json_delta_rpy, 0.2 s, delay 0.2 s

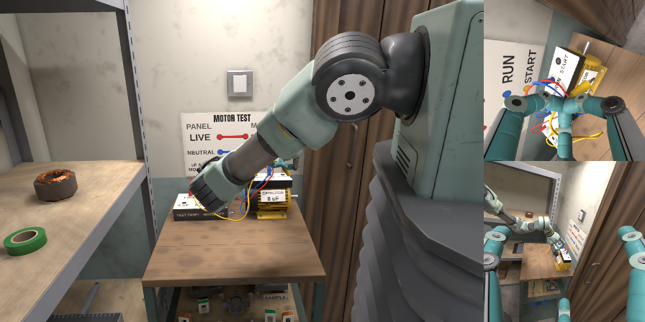R 449 -157 519, 3 100 -9, 95 -6 -29, 142, tips 0 -82 147, 71 41 147, -71 41 147. L 490 361 209, 57 23 -79, -28 -85 -45, 0, tips 0 4 134, 7 -3 135, -7 -3 134. Base. Camera -415 251 558, 91 24 -35, 25 -97 -2

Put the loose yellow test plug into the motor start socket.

{"left": {"position": {"x": 17.4, "y": 0.1, "z": 11.3}, "rotation": {"roll": 9.7, "pitch": -0.5, "yaw": -3.7}, "grip": 0.24}}
